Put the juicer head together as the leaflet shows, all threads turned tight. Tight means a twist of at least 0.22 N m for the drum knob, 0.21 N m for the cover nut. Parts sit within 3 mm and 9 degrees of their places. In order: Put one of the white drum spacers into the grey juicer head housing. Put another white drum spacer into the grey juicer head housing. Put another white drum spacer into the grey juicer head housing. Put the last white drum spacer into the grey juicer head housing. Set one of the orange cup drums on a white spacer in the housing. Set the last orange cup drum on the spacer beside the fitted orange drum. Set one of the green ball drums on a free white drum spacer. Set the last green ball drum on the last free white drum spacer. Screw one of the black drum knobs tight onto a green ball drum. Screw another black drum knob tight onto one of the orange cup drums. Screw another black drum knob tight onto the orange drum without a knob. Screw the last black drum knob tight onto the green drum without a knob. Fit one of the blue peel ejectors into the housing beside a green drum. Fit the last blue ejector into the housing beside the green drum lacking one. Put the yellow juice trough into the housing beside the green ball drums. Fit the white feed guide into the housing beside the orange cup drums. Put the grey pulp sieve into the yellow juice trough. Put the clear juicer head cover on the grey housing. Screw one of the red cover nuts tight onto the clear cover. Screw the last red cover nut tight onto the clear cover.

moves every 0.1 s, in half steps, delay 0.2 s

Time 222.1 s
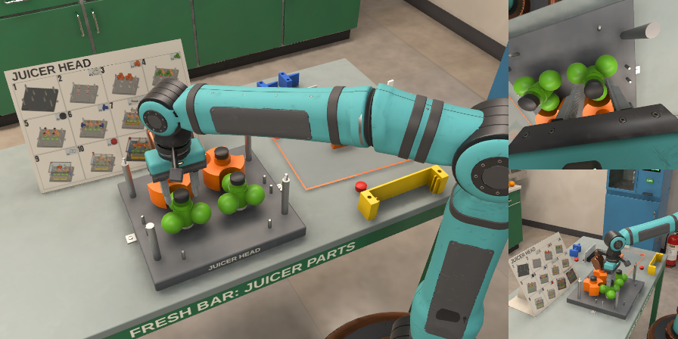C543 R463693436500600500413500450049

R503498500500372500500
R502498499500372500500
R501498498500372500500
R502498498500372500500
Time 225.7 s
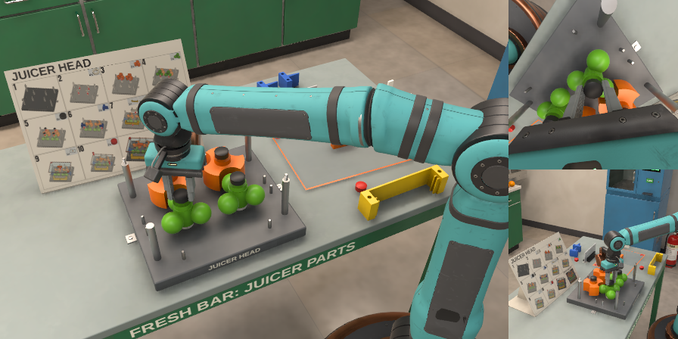C543 R463693436500600500402500519033

R503498498500630500500
R504498499500630500500
R504498498500618500500
R503498499500576500500
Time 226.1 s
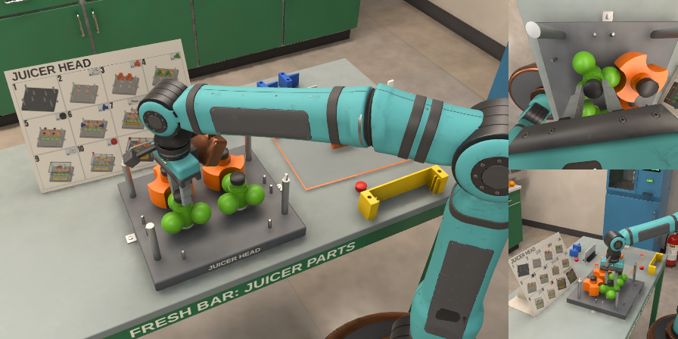C543 R463693436500600500446500584033

R504498499500534500500
hold
hold
R502498500
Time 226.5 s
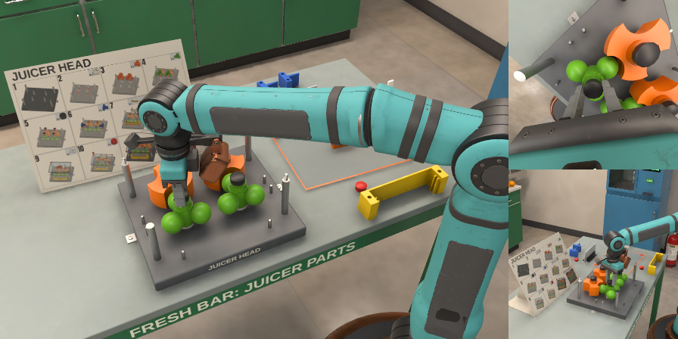C543 R463693436500600500497500600033

hold
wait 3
R502498498500456500516
R504498498500410500500
R504498498500378500500
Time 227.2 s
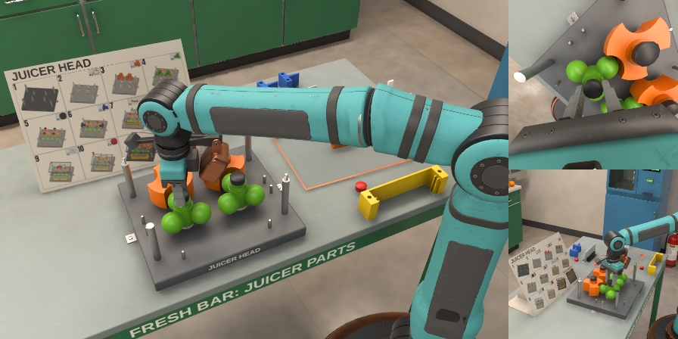C543 R463693436500600500496500600033

R504496499499372502500
R503496499499372502500
R503496500500372500500
R502498499501372502500
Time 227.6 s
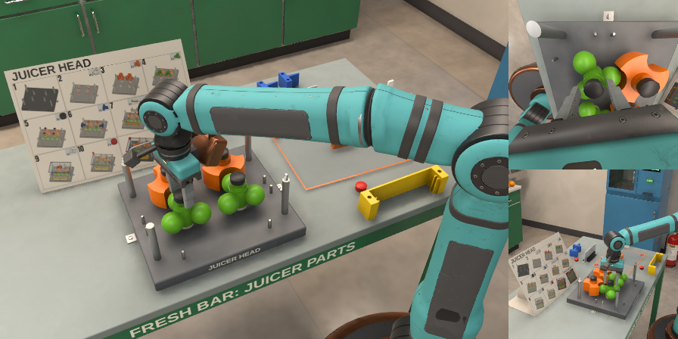C543 R463693436500600500430500572049

R502498499501372502500
R502498499501372502500
R502496500500372500500
R502496498500370500500
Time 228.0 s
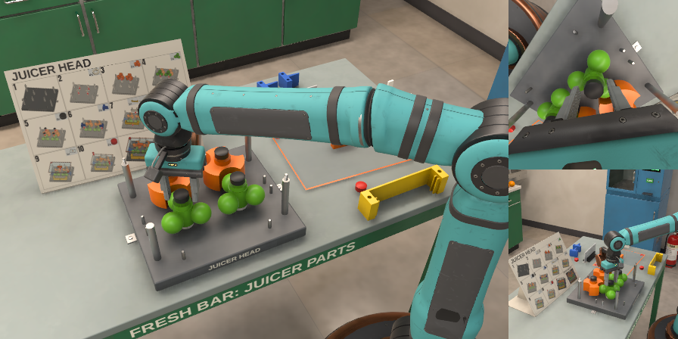C543 R463693436500600500400500499049

R503496499500370500500
R503498499499372502500
R503498500499372501500
R504498499500372500500
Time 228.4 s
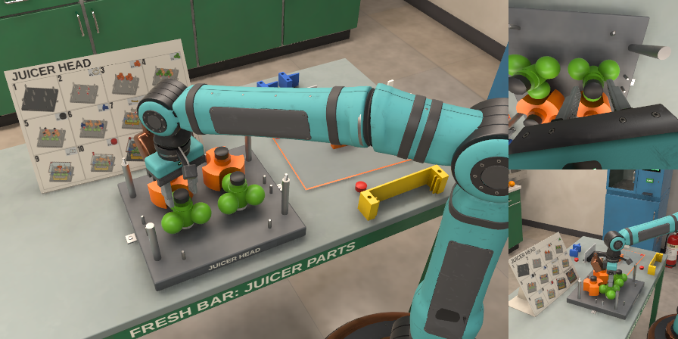C543 R463693436500600500433500426049

R504496498501372502500
R502496500500372502500
R502498500500372500500
R502498500500370500500
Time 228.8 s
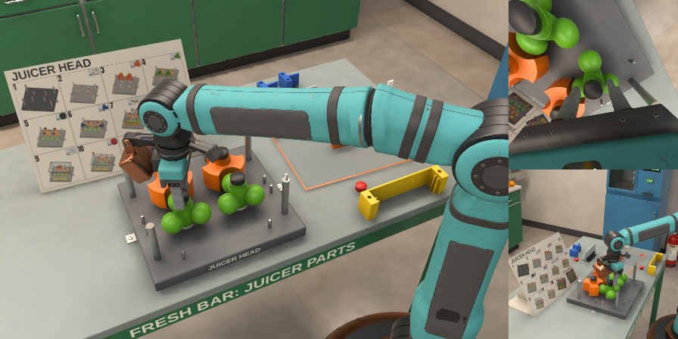C543 R463693436500600500507500400049

R503498499500370500500
R503496499500372500500
R503498500500372500500
R502498499500372500500
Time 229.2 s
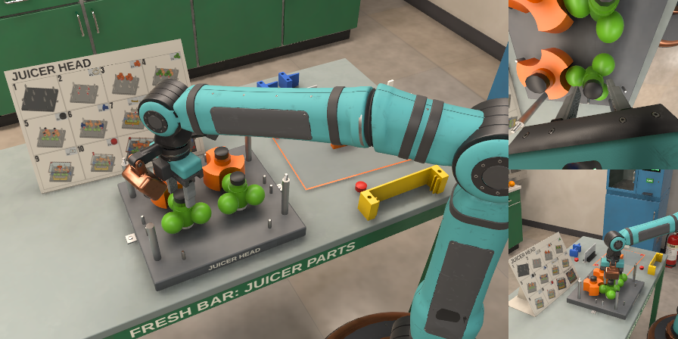C543 R463693436500600500578500437049

R502498499500372500500
R502496500500372500500
R502496498500372500478
R502498499500428500500
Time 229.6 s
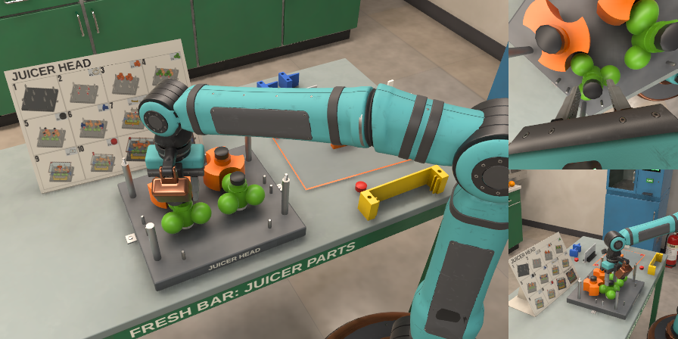C543 R463693436500600500599500513049

R503498499500514500500
R504498500500588500500
R504498500500622500500
R504498499500632500500
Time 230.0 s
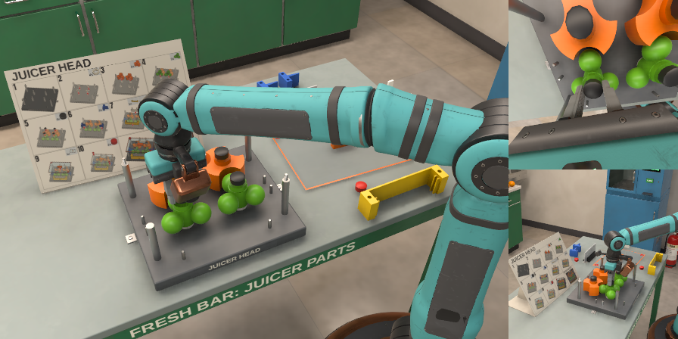C543 R463693436500600500591500541033

R504498499500632500500
R504498500500632500500
R504498499500630500500
R504498500500630500500
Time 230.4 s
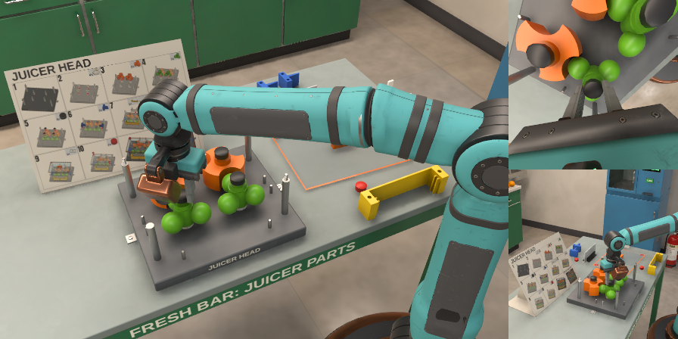C543 R463693436500600500593500463033

R504498499500630500500
R506498499500632500500
R505498498500632500500
R504498499500632500500
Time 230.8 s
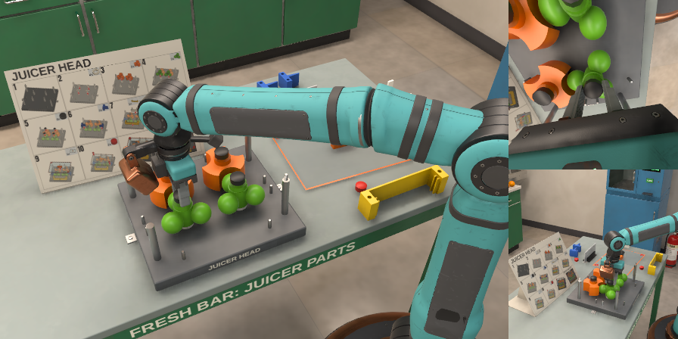C543 R463693436500600500537500407033

R504498498500630500500
R506498499500630500500
R506498498500632500500
R506498499500632500500
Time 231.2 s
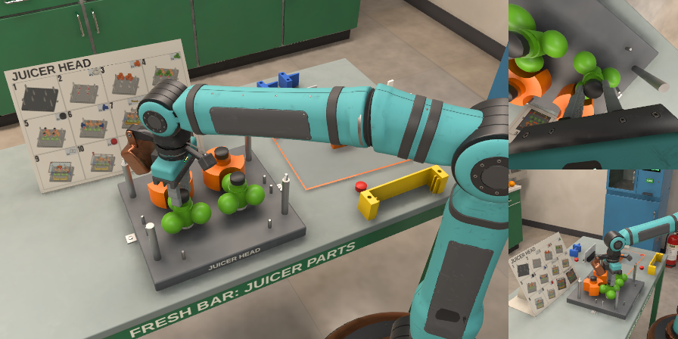C543 R463693436500600500458500409033

R504498499500632500500
R504498498500630500500
R505498498500630500500
R504498499500630500500
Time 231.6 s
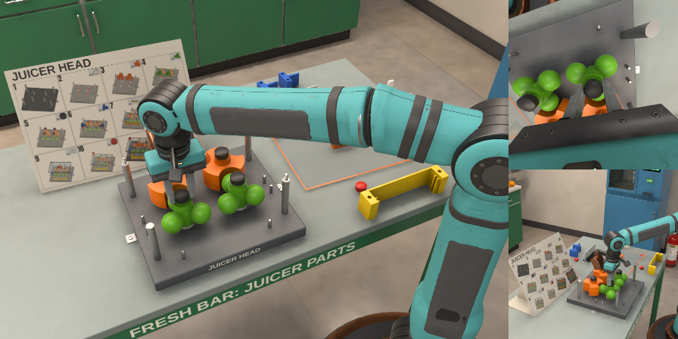C543 R463693436500600500405500469033

R504498498500632500500
R504498499500632500500
R504498498500632500500
R503498498500630500500
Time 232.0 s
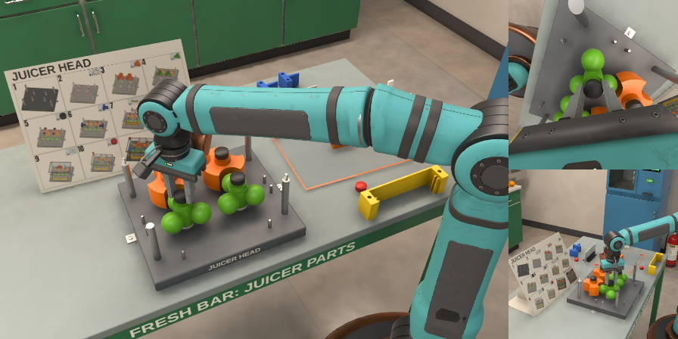C543 R463693436500600500412500548033

R504498499500630500500
R504498498500618500500
R504498500500578500500
R504498499
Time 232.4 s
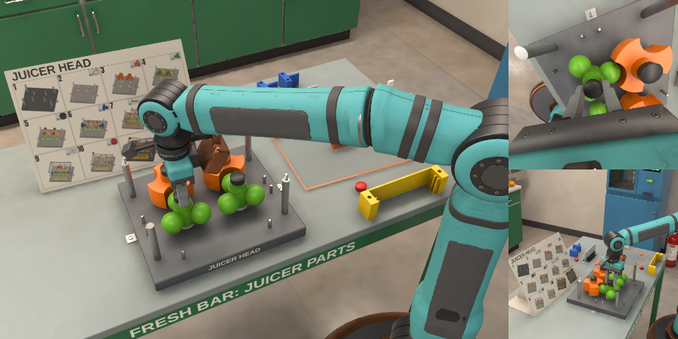C543 R463693436500600500474500597033

hold
hold
R502498500500500500500
hold
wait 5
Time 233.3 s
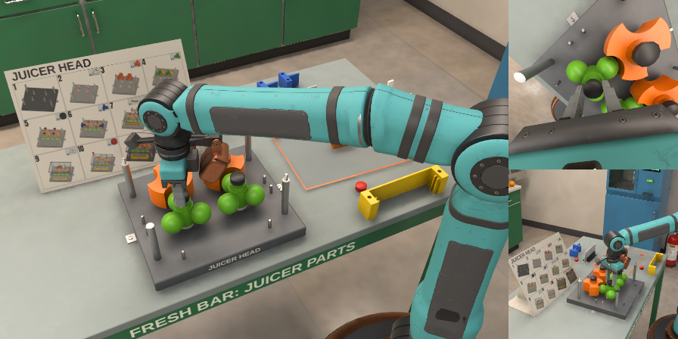C543 R463693436500600500497500600033

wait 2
R504498500500456500516
R504498498500410500500
R504498498500378500500
R503498497499372502500
R503498499499372502500
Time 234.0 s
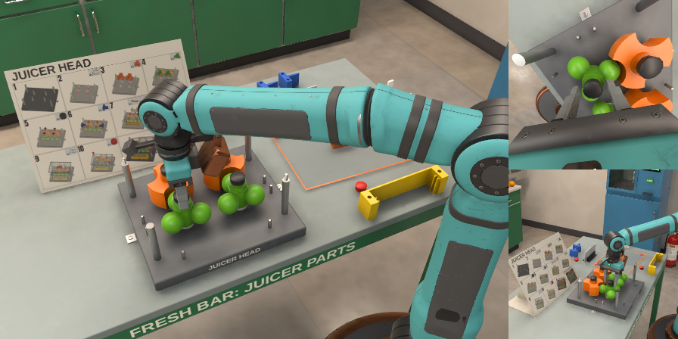C543 R463693436500600500464500593049

R503496500500372500500
R503496500501372502500
R502496499501372502500
R504498499501372502500
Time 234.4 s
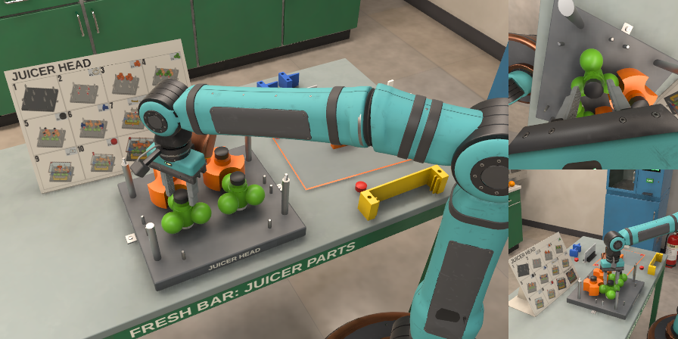C543 R463693436501600500408501538049

R502498498500372500500
R502498498500370500500
R503496499500370500500
R503496499499372502500
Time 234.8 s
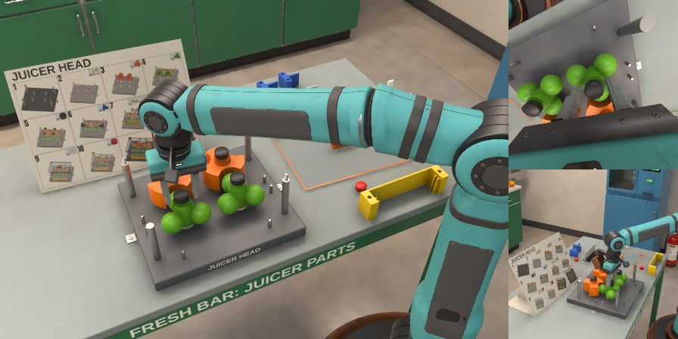C543 R463693436500600500409500459049

R503496500499372501500
R503498500501372502500
R503498501501372502500
R504498499500372500500
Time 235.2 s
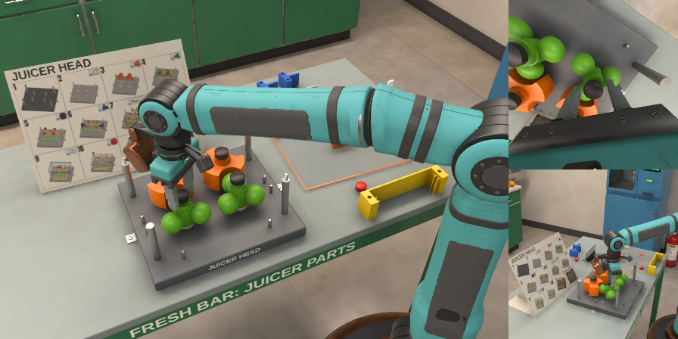C543 R463693436500600500467500406049

R502498500500372500500
R502498498500370500500
R503496499500370500500
R503496499500372500500
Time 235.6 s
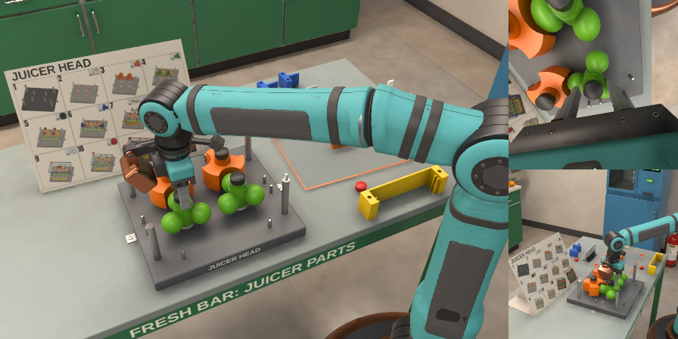C543 R463693436500600500546500411049

R501496499500372500500
R502498499500372500500
R502498499500372500500
R502498500500372500500
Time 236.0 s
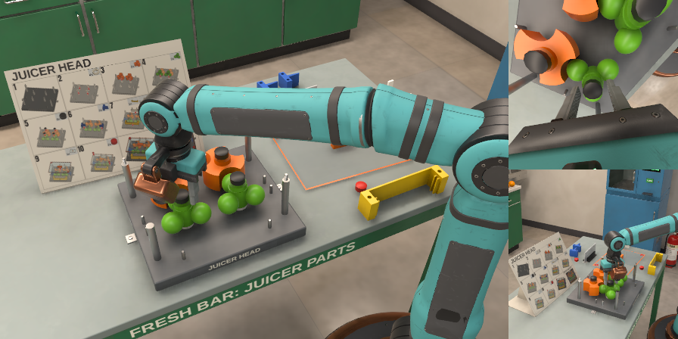C543 R463693436500600500596500473049

R502498500500372500478
R502498499500428500500
R503498499500516500500
R504498500500590500500
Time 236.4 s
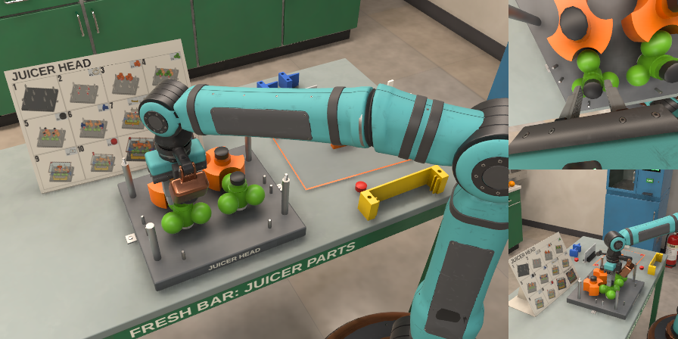C543 R463693436500600500587500550033

R504498500500622500500
R504498499500630500500
R504498499500630500500
R504498500500630500500
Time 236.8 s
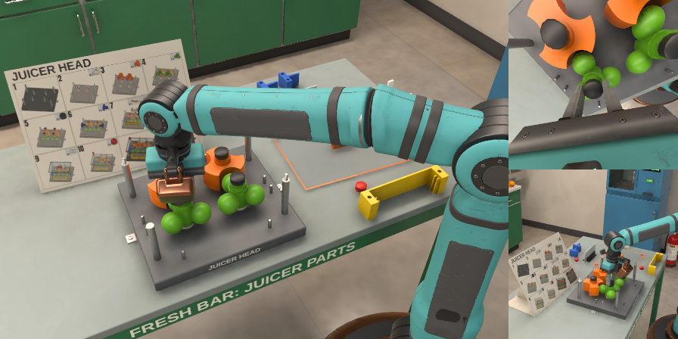C543 R463693436500600500600500503033

R504498499500630500500
R504498500500632500500
R504498499500632500500
R506498499500630500500
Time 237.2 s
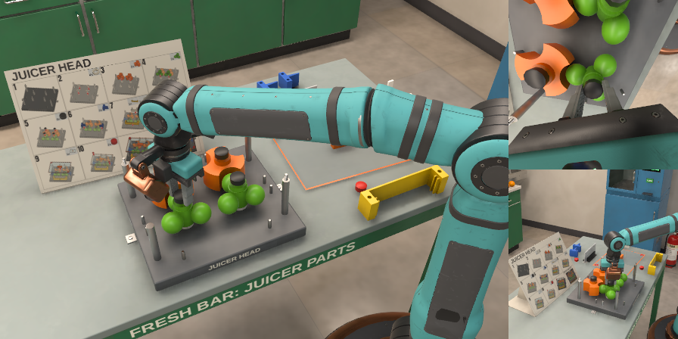C543 R463693436500600500571500429033

R505498498500630500500
R504498499500630500500
R506498498500632500500
R506498499500630500500
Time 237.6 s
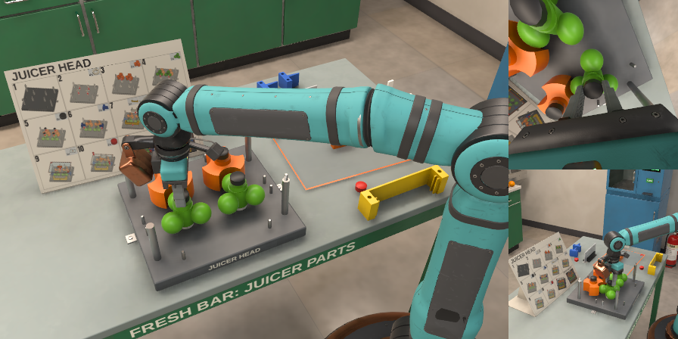C543 R463693436500600500497500400033

R506498498500630500500
R506498499500630500500
R504498499500632500500
R504498498500632500500
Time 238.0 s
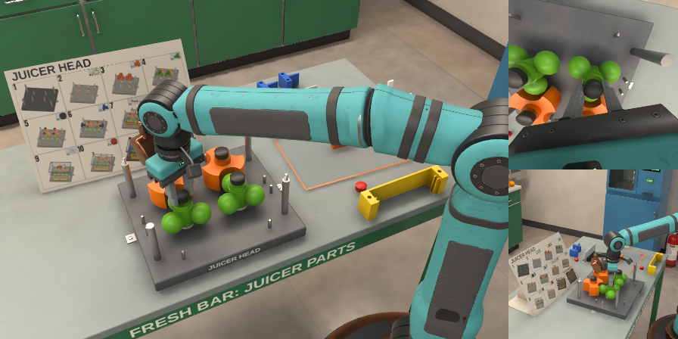C543 R463693436500600500425500433033

R505498498500632500500
R504498499500630500500
R504498498500630500500
R504498499500630500500
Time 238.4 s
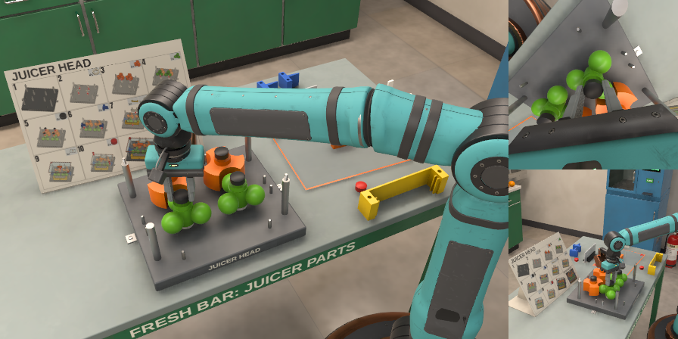C543 R463693436500600500400500509033

R504498498500630500500
R503498498500630500500
R504498499500632500500
R504498498500618500500
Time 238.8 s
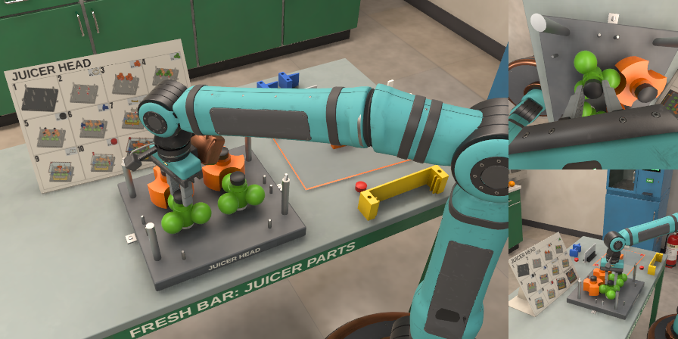C543 R463693436500600500438500578033

R504498500500578500500
R504498499
hold
hold
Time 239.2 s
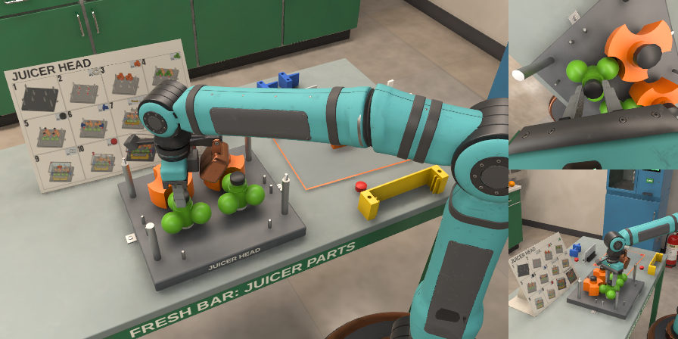C543 R463693436500600500496500600033

R502498500500500500500
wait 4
R504498498500456500516
R504498498500410500500
R504496498500378500500
R502496499499372502500
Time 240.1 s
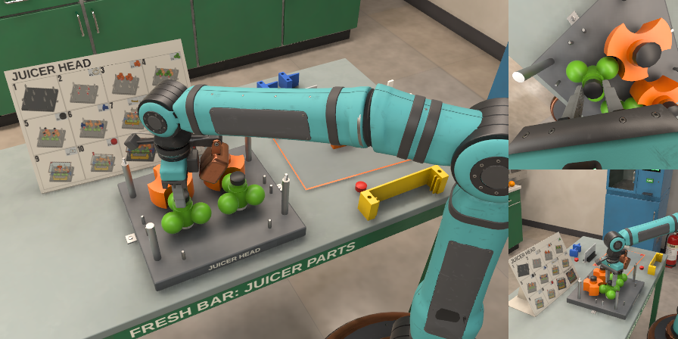C543 R463693436500600500491500600045

R503496499499372502500
R503498500502372501500
R503498500501372502500
R502498499501372502500
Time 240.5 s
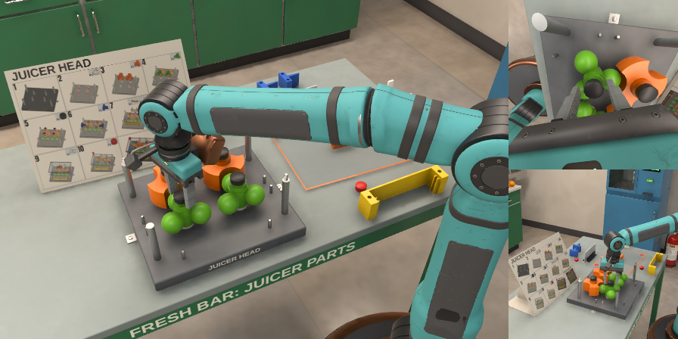C543 R463693436500600499423501564049

R502496499500372500500
R502496498500372500500
R502496498500372500500
R503498499499370502500
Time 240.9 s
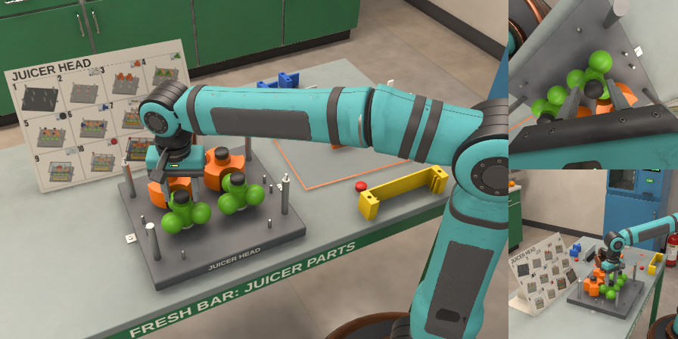C543 R463693436500600500401500489049

R503498499499370502500
R503498500500372500500
R503498500501372502500
R502498499501372502500
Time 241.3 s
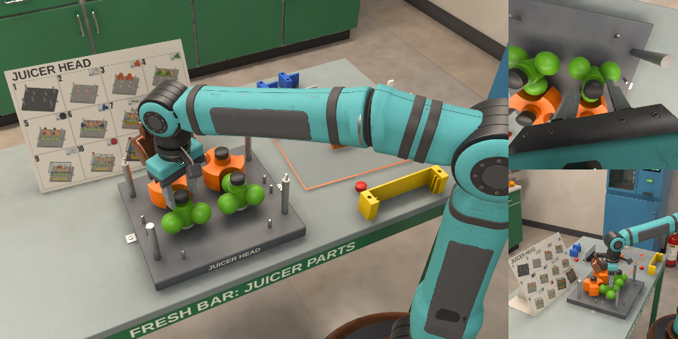C543 R463693436500600500441500420049

R504496499500372500500
R504496500500372500500
R502496500500372500500
R503498499500372500500
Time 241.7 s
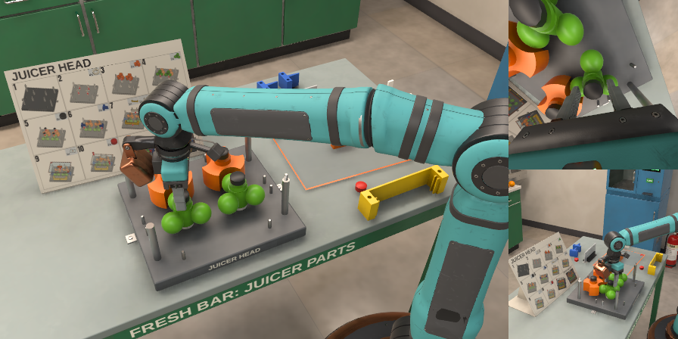C543 R463693436500600500517500402049

R501498498500370500500
R501498499500370500500
R503496501500372500500
R504496499500372500500
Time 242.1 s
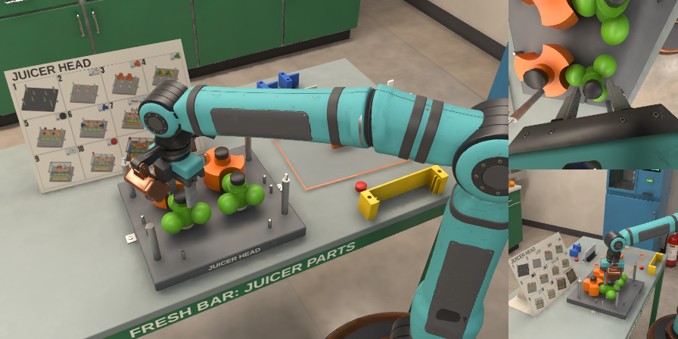C543 R463693436500600500584500445049

R504498499500372500500
R502498498500372500478
R502498500500428500500
R503498499500516500500
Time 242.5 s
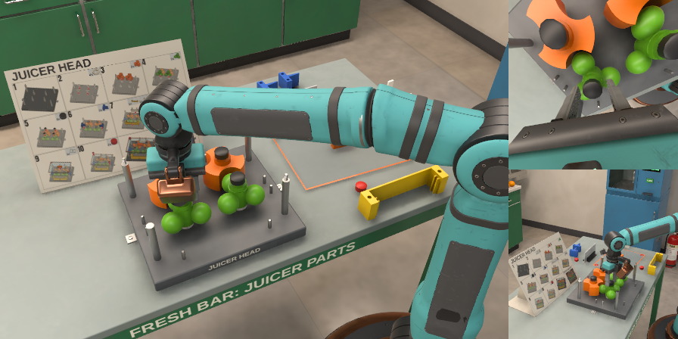C543 R463693436500600500597500523049

R504498500500590500500
R504498500500622500500
R504498499500630500500
R504498501500632500500
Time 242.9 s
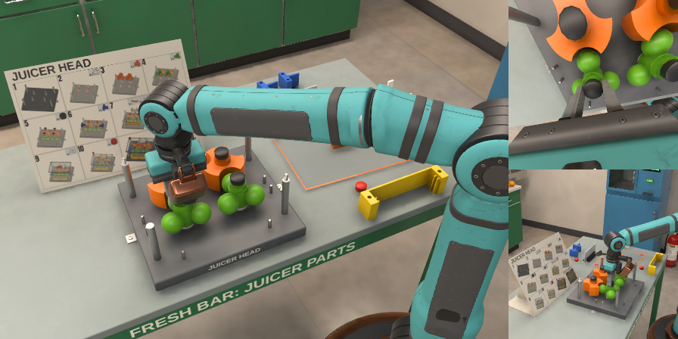C543 R463693436500600500595500532033

R504498500500632500500
R504498501500632500500
R504498500500630500500
R506498501499630498500
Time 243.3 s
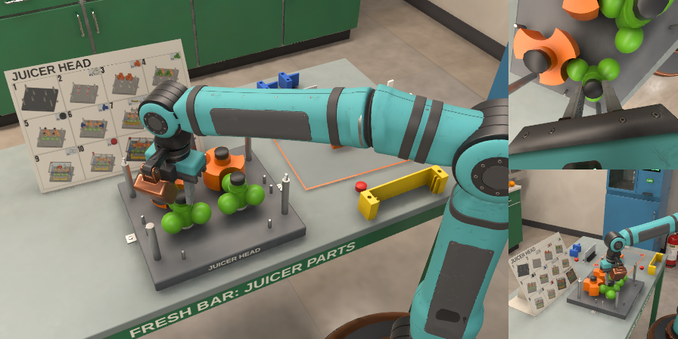C543 R463693436500600500589500453032

R506498499498632499500
R505498498498632499500
R506498500500632500500
R506498498500630500500
